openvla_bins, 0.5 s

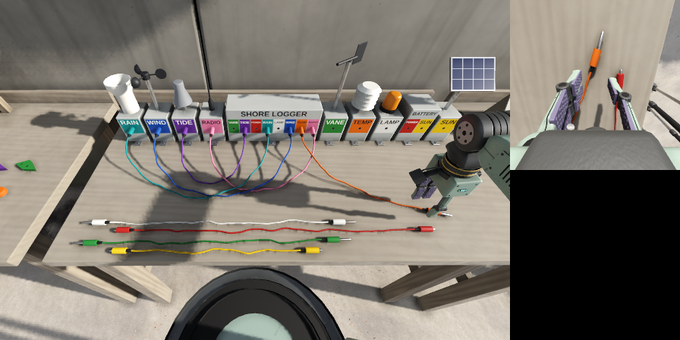R 450 85 591, 16 63 76, 1 77 -63, 44. Base. Head 0 50. Camera 564, 0 -64 -77

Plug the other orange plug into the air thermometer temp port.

141 129 132 127 142 145 49 128 128 128 128 128
